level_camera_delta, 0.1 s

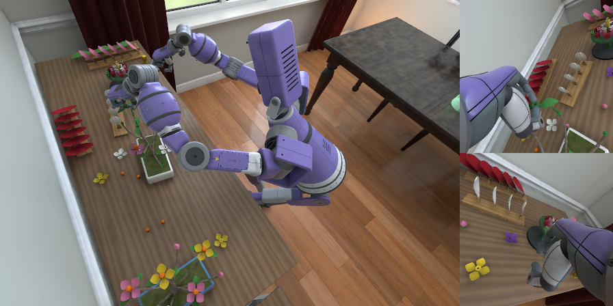R -255 766 979, -5 100 0, -100 -5 -5, 9, tips 17 30 106, 17 65 108, 6 43 74, -10 40 66. L -321 672 628, -5 100 1, 98 5 -20, 1, tips 17 -34 106, 18 -57 108, 6 -43 71, -10 -41 63. Base. Camera 923, 9 83 56, 99 -11 0

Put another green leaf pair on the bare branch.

R500500500500500500499t500500500i500500500m500500500r500500499 L507515516500495500499t500499500i500502499m500500500r500500500 B500500500
